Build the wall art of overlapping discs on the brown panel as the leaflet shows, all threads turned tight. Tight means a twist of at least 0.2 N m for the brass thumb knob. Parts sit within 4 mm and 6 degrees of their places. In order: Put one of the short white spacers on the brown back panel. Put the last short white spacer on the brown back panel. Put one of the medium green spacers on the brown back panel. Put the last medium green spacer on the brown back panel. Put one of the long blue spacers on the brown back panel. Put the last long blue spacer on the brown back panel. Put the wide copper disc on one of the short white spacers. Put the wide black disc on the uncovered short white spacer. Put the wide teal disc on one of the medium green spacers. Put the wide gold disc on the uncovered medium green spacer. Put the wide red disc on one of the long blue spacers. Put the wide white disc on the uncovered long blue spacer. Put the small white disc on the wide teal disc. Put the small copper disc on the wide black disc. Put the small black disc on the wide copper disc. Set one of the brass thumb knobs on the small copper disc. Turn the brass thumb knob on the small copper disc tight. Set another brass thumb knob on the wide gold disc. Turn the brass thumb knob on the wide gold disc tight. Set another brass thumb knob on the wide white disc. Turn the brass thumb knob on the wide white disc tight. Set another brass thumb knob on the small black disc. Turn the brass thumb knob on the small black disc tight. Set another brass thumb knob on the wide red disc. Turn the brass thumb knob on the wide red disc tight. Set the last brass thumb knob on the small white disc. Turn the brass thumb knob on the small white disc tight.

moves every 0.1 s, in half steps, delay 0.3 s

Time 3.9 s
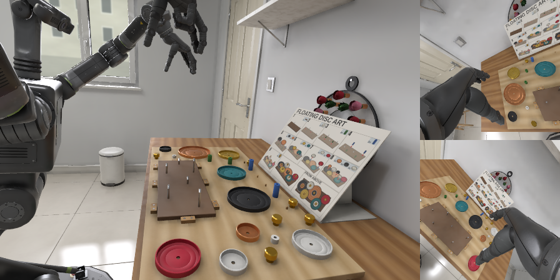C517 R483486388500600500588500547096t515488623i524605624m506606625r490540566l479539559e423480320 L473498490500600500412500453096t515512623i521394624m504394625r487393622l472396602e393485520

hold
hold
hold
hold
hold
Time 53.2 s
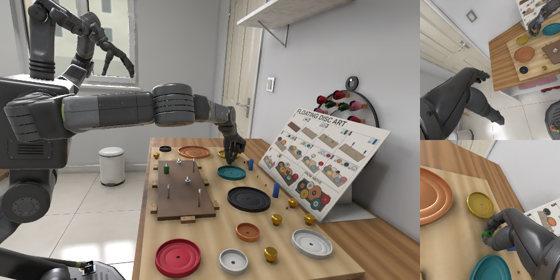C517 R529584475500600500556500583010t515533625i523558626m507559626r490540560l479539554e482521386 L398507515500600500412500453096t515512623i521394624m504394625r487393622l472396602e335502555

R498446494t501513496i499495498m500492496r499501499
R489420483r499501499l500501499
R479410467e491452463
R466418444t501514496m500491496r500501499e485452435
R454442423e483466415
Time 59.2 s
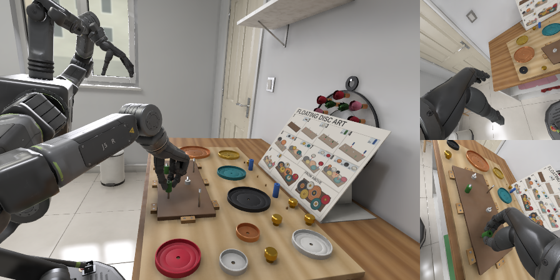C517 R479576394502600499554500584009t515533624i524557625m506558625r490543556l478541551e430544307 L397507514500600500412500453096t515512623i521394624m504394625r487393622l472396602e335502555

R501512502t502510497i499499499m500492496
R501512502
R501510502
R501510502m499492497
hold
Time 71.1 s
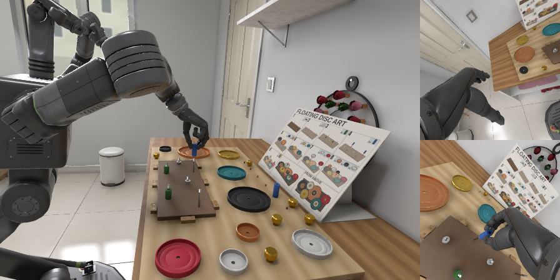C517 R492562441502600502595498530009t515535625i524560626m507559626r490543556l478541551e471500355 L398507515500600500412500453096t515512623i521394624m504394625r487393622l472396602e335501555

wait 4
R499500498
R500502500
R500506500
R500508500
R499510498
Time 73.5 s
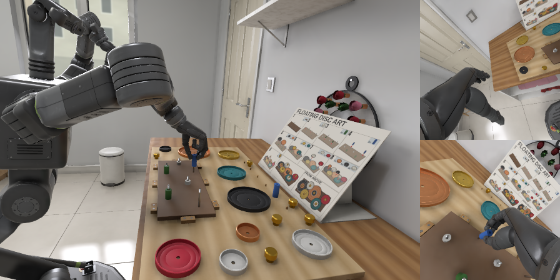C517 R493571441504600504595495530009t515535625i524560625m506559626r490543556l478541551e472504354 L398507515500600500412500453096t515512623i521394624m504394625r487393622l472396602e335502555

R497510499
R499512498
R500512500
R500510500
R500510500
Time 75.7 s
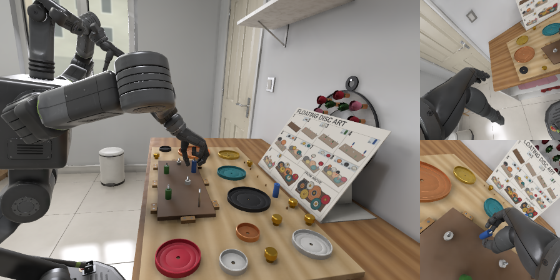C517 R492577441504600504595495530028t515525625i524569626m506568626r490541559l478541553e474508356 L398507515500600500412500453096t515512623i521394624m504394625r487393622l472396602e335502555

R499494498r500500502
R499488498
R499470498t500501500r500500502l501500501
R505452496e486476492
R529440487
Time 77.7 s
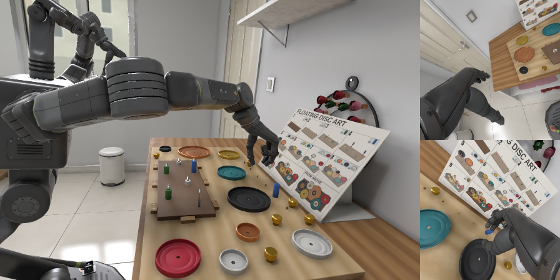C517 R548564417499600500596500527028t515525624i524568625m506569626r490541566l479539560e473510351 L398507514500600500412500453096t515512623i521394624m504394625r487393622l472396602e335502555

R506526498
R498512501
R498502501
R497500499
hold
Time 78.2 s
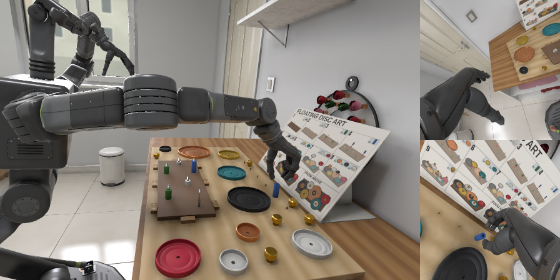C517 R561572412499600500596501527028t515525624i524568625m506569626r490541566l479539560e476516355 L398507514500600500412500453096t515512623i521394624m504394625r487393622l472396602e335502555

hold
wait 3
R496496501
hold
hold
hold
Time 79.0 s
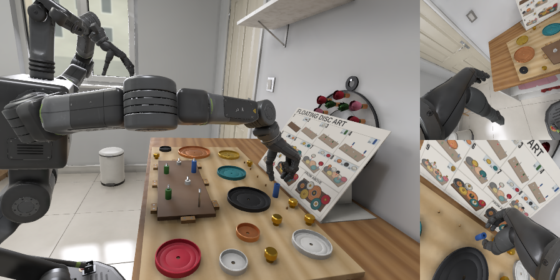C517 R560573412500600500596500527028t515525624i524568625m506569626r490541566l479539560e476517355 L398507515500600500412500453096t515512623i521394624m504394625r487393622l472396602e335502555

R499512498
R499526496
R499534496e503508501
R497528499
R498516501
R498508501
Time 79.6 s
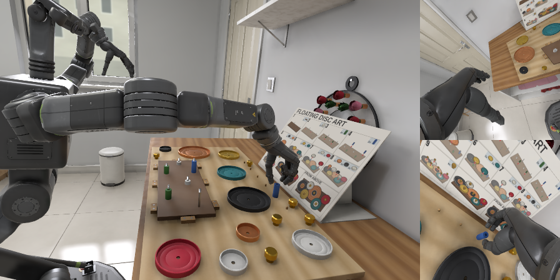C517 R560576412500600500596500527028t515525624i524568625m506569626r490541566l479539560e477518355 L398507515500600500412500453096t515512623i521394624m504394625r487393622l472396602e335502555

hold
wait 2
Rt500504500i500496500m501494499
hold
Ri500495500m500495500
Rt500503500i500495500m500495500
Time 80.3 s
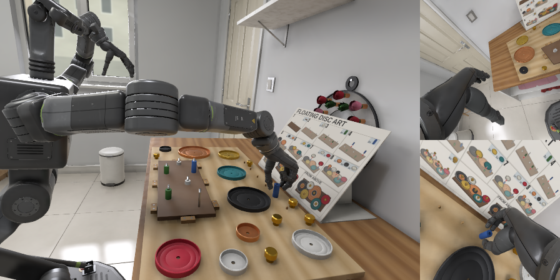C517 R560580412500600500596500527028t515525624i524568625m506569626r490541566l479539560e477519355 L398507515500600500412500453096t515512623i521394624m504394625r487393622l472396602e335502555

Rt500503500i500495500m500496500
Rt500503500i500495500m500495500
Rt500503500i500495500m500495500
Rt500499500i500495500m500495500
Rt500502499i499499499m500499499
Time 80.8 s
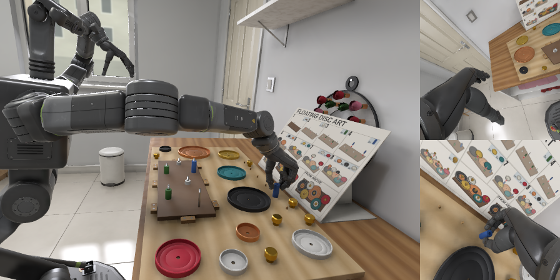C517 R560580412500600500596500527016t515530624i524561625m506561625r490541566l479539560e477519355 L398507515500600500412500453096t515512623i521394624m504394625r487393622l472396602e335502555

R497498499t501508498i499498499m500499499r500500498l500501499
Rt501515496i499497498m499497498r500500497l501500497
Ri499495498l501501497
Ri499493498m499494498r500500497
Rt500510497i498493498m500494497r500500497l501500498
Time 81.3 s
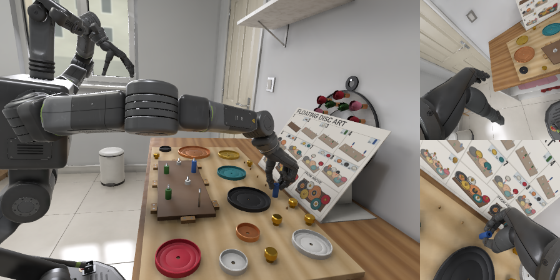C517 R560580412500600500596500527012t515531624i524558625m507558625r490541566l478539559e477519355 L398507515500600500412500453096t515512623i521394624m504394625r487393622l472396602e335502555

Rl500500498
Rr500500497l500500498
hold
Rr500501497l500501498
hold
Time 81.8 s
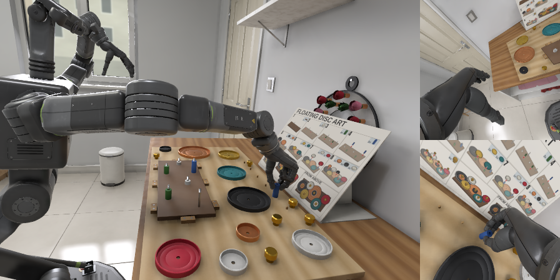C517 R560580412500600500596500527009t516534624i524558625m506557625r490540561l479540555e477519355 L398507515500600500412500453096t515512623i521394624m504394625r487393622l472396602e335502555

R497492499
R497468499r499501498l500501498
R496440500
R485410495
R467400487t499510497m500495498r500501499e480456475
R442408475
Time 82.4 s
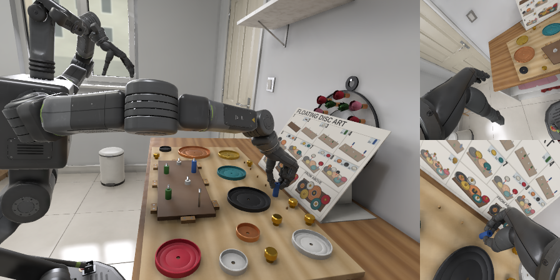C517 R560578412500600500596500527009t516534624i523558625m506558625r490541558l478541552e477518355 L398507515500600500412500453096t515512623i521394624m504394625r487393622l472396602e335502555

R418432464
R402462455
R393484452
R390498451499498503500
R391500453e440534420
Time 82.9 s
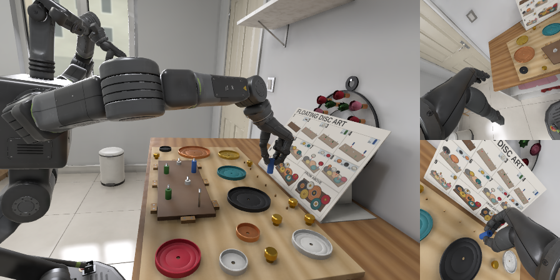C517 R550557407500600500596500527009t515534624i523558625m506558625r490543556l478542551e470510345 L398507515500600500412500453096t515512623i521394624m504394625r487393622l472396602e335502555

R391500453
R389500454501498502500
R391504453
R400510456
R427520470
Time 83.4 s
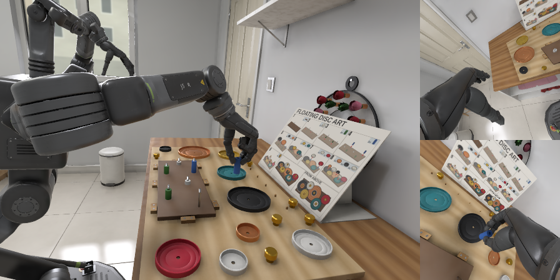C517 R523555395501600500596499528009t515534624i523558625m506558625r490543556l478542551e455518323 L398507514500600500412500453096t515512623i521394624m504394625r487393622l472396602e335502555

R458528484
R483526494
R496514500
hold
R500500500
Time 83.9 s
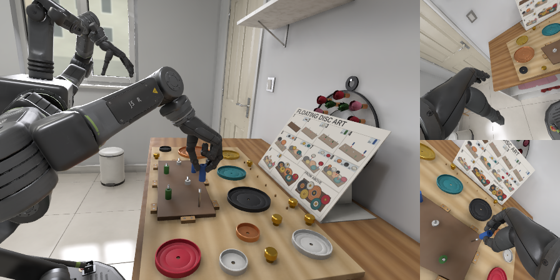C517 R501559386501600501596499528009t515534624i523558625m506558625r490543556l478542551e442533312 L397507514500600500412500453096t515512623i521394624m504394625r487393622l472396602e335502555

R500500500
hold
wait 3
R501500502t498510497i499494498
hold
R503500501
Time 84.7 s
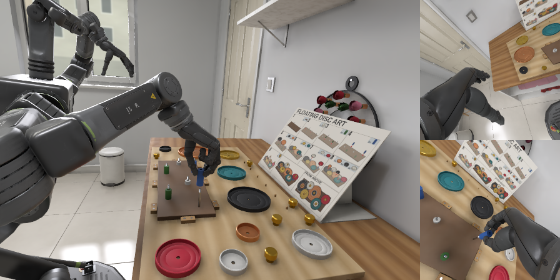C517 R501561386500600501596500529009t515534624i523558625m506558625r490543556l478542551e441534311 L398507514500600500412500453096t515512623i521394624m504394625r487393622l472396602e335502555

hold
hold
hold
R499504503
R500508504
hold
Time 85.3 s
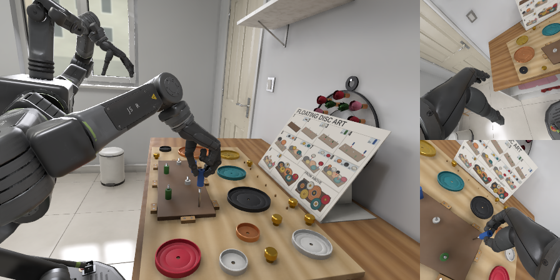C517 R501561386500600501596500529009t514534624i524557625m506558625r490543556l478542551e442534311 L398507514500600500412500453096t515512623i521394624m504394625r487393622l472396602e335502555

hold
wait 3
R501500502t501510497
hold
R501504502
R501506502
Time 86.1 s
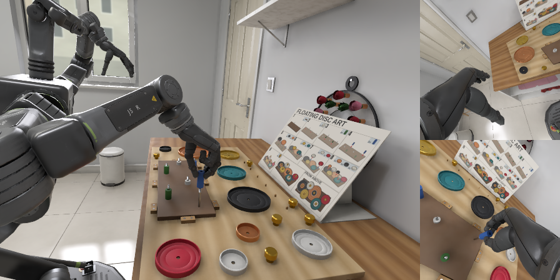C517 R501562386500600501596500529009t514534624i524557625m506558625r490543556l478542551e442534311 L398507514500600500412500453096t515512623i521394624m504394625r487393622l472396602e335502555

R500510500
R500512500
R500512500
R500510500
R499510503
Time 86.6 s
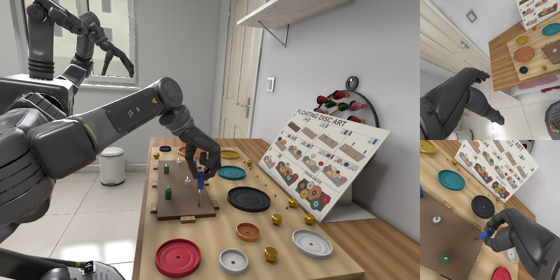C517 R501564386500600501596500529009t514534624i524558625m506558625r490543556l478542551e441535311 L398507514500600500412500453096t515512623i521394624m504394625r487393622l472396602e335502555

R499510503
R501510502
R500510500
R500512500
R501512502
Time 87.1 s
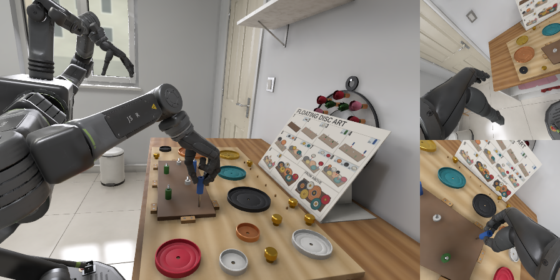C517 R501567386500600500596500529009t514534624i524558625m506558625r490543556l478542551e441535311 L398507514500600500412500453096t515512623i521394624m504394625r487393622l472396602e335502555

R501510502
R501510502
R498510501
R498512501
R501512502
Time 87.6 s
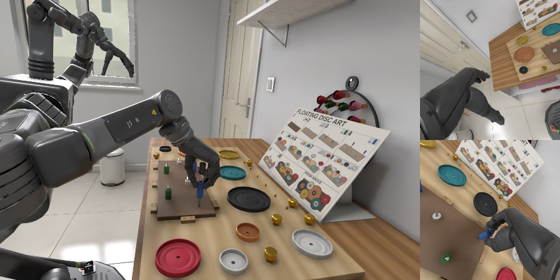C517 R501570386500600500596500529009t514534624i524558625m506558625r490543556l478542551e440536311 L398507514500600500412500453096t515512623i521394624m504394625r487393622l472396602e335502555

R501510502
R501510502
R500510500
R500512500
R501512502
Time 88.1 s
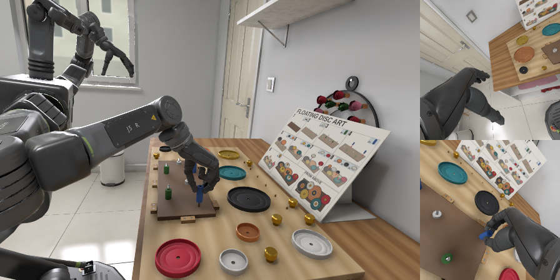C517 R501573386500600500596500529009t514533624i524557625m506558625r490543556l478542551e440537310 L398507514500600500412500453096t515512623i521394624m504394625r487393622l472396602e335502555

R501512502
R501510502
hold
hold
hold
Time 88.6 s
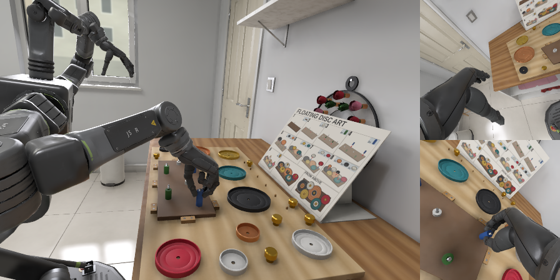C517 R501577386500600500596500529009t514533624i524557625m506558625r490543556l478542551e439537310 L398507514500600500412500453096t515512623i521394624m504394625r487393622l472396602e335502555

Rt500506499i499497499m500497499
Rt500501500i500499500m500499500
Rt500499500i500501500m500501500
Rt500499500i500502500m500502500
Rt500498500i500502500m500503500
Rt500498500i500503500m500503500
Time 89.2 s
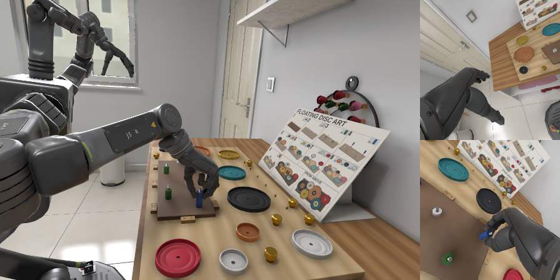C517 R501577386500600501596500529010t514533624i524558625m506558625r490543556l478542551e439537310 L398507514500600500412500453096t515512623i521394624m504394625r487393622l472396602e335502555

Rt500493500i500508500m500508500r500498502l500499502
Rt501495500r500498506l500499503
Rt501497500r500500505l501497504
Rr500500503l501499505
R500496500r500500502
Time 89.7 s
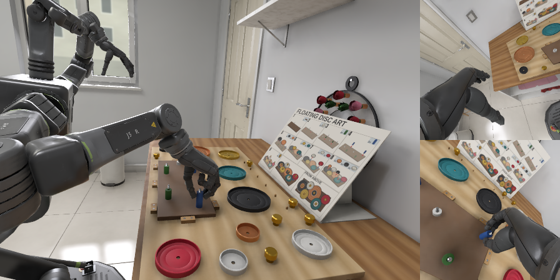C517 R501577386500600501596500529019t514529624i524562625m506563625r490542556l478541551e439537310 L398507514500600500412500453096t515512623i521394624m504394625r487393622l472396602e335502555

R500494500r500500502l500500503
R501480504r500500502
R501460508r500500502l500500502
R500448530r500500502
R500454568498496501500
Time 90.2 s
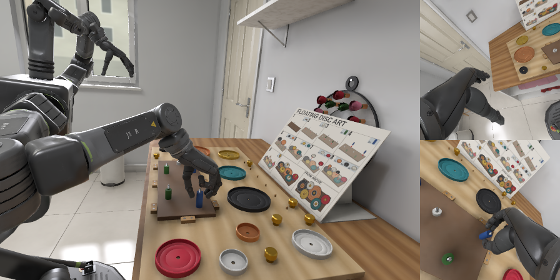C517 R501577386500600501596500529027t515526624i524568625m506568625r490541563l479539558e439537310 L398507514500600500412500453096t515512623i521394624m504394625r487393622l472396602e335502555

R501472600499492503500r500499501
R500488615499488503500r500499501e577416570
R501496617499486503500e574422579
R500496615499484503500e569432588
R498498616500484504500e565448593
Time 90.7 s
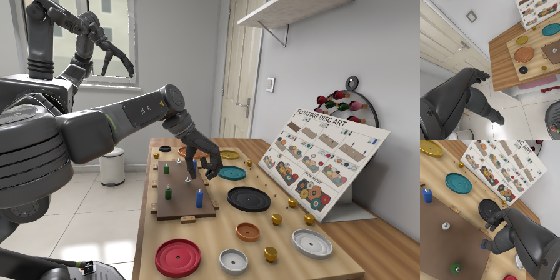C517 R501567398499600500595501531027t515526624i524568625m506568625r490541565l478539560e450527317 L397507514500600500412501453096t515512623i521394624m504394625r487393622l472396602e335502555

R498498616500482504500e557454596
R500498615500482504500e548458602
R500498615499480503500
R500500615499482503500
R499498613499482503500
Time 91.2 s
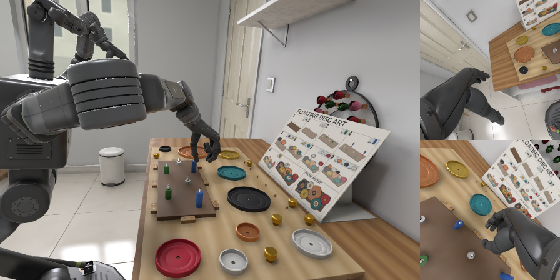C517 R501567427496600498590505544027t515526624i524568625m506568625r490540566l478539560e467510340 L398507514500600500412500453096t515512623i521394624m504394625r487393622l472396602e335502555

R500498615500480504500
R499498613500480504500e518494606
R501498611499482503500e510494607
R499496613498482501500
R499498613499484503500
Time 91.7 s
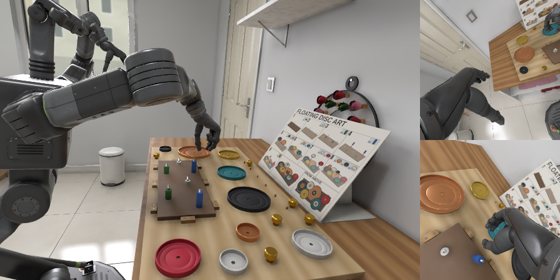C517 R501567458493600495581509558027t515526624i524568625m506568625r490540566l478539560e476505367 L398507515500600500412500453096t515512623i521394624m504394625r487393622l472396602e335502555

R499498613499484503500
R501500611498486501500
R501500611498488501500e476524618
R501512606500492500500e467528612
R499530596502496499500
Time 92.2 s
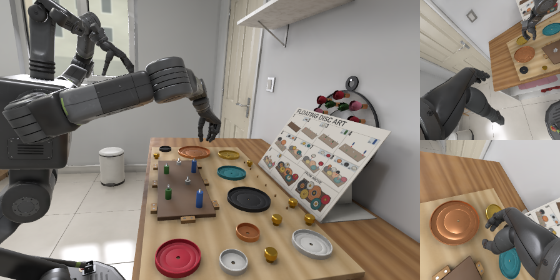C517 R501567487490599491570513570027t515526624i524568625m506568625r490540566l478539560e477507396 L398507515500600500412500453096t515512623i521394624m504394625r487393622l472396602e335502555

R499546573
R501550538
R502540512
R504522499
R501508497
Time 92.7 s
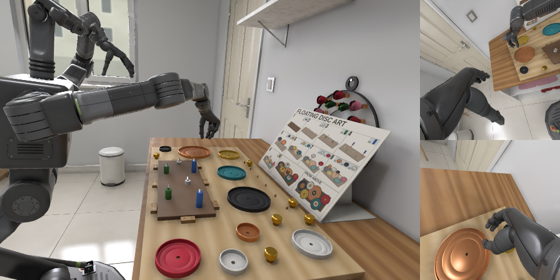C517 R501573513490599489565515574027t515526624i524568625m506568625r490540566l478539560e470516423 L398507515500600500412500453096t515512623i521394624m504394625r487393622l472396602e335501555

hold
hold
hold
hold
hold
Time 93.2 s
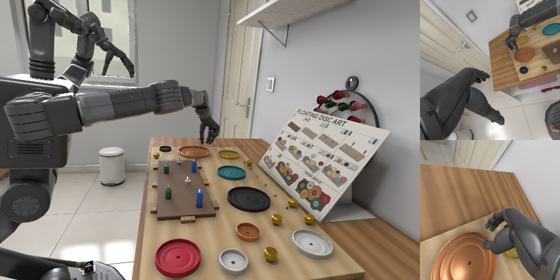C517 R501579515490599490566514574027t515526624i524568625m506568625r490540566l478539560e469520426 L398507515500600500412500453096t515512623i521394624m504394625r487393622l472396602e335501555

hold
R498496494
R497496493
hold
hold
hold
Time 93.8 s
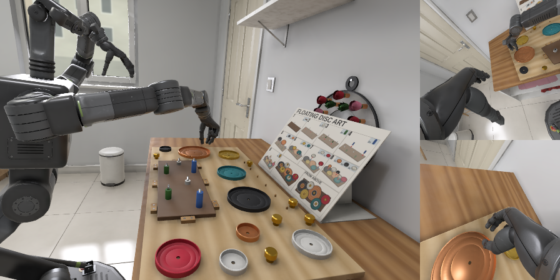C517 R501579515490599490566514574027t515526624i524568625m506568625r490540566l478539560e470520426 L398507515500600500412500453096t515512623i521394624m504394625r487393622l472396602e335501555

R501512497t500503500i500497500m500497500
R502528499t500504499i500498499m500498499
R502534499t500502500i500498500m500498500
R500526500t500502500i500499500m500499500
R499516496t501506499i499497500m500497499r500500498l501500498
R499508496t500501500i500499500m500499500r500500501l501500500
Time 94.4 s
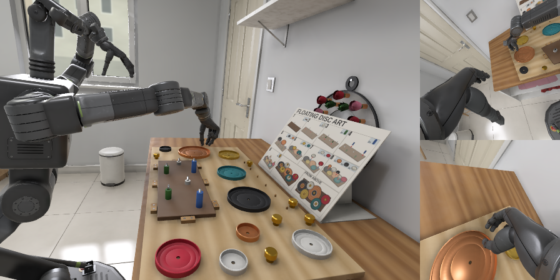C517 R501582515490599489566514574023t515528624i524566625m506566625r490540566l478539560e470522425 L398507515500600500412500453096t515512623i521394624m504394625r487393622l472396602e335501555

Rt500499500r500500501
R499498498l500500501
hold
hold
hold
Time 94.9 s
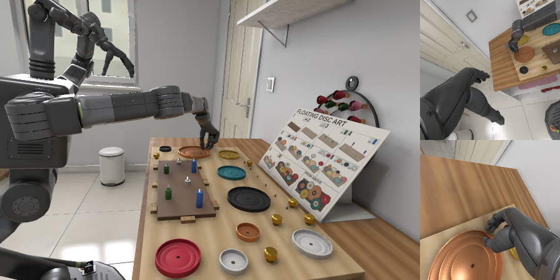C517 R502586515490599490566514574019t515530624i524564625m506565625r490540566l479539559e470524426 L398507515500600500412500453096t515512623i521394624m504394625r487393622l472396602e335501555

Rt500502500i500498500m500498500
Rt500504500i500496500m500495500
hold
Rt500503500i500496500m500495500
Rt500503500i500496500m500495500
Rt500503500i500496500m500495500
Rt500503500i500495500m500495500
Rt500503500i500495500m500495500
